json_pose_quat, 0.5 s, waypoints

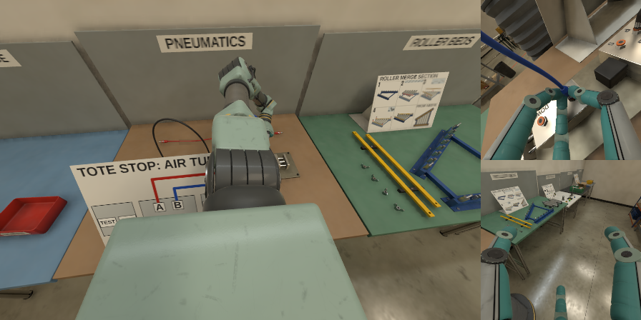R 317 -363 447, 83 43 -35, 28 -87 -41, 142, tips 0 -82 147, 71 41 147, -71 41 147. L 149 528 81, -23 -86 -45, -96 26 0, 4, tips 0 21 145, 6 -1 147, -4 0 147. Base. Head 85 49. Camera 27 76 580, 6 65 -75, 100 -9 0
{"right": {"position": [0.317, -0.363, 0.447], "rotation": [0.256, -0.820, -0.014, -0.512], "gripper": 0.142, "thumb": [0.000, -0.082, 0.147], "index": [0.071, 0.041, 0.147], "middle": [-0.071, 0.041, 0.147]}, "left": {"position": [0.149, 0.528, 0.081], "rotation": [0.417, 0.515, -0.676, 0.321], "gripper": 0.004, "thumb": [0.000, 0.021, 0.145], "index": [0.006, -0.001, 0.147], "middle": [-0.004, 0.000, 0.147]}, "base": [0.000, 0.000, 0.000], "head": [1.483, 0.856]}

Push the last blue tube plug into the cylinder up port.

{"right": {"position": [0.318, -0.362, 0.447], "rotation": [0.255, -0.820, -0.014, -0.512]}, "left": {"position": [0.149, 0.528, 0.082], "rotation": [0.414, 0.514, -0.679, 0.321], "gripper": 0.028, "thumb": [0.000, -0.002, 0.133], "index": [-0.027, 0.015, 0.117], "middle": [0.028, 0.017, 0.116]}}
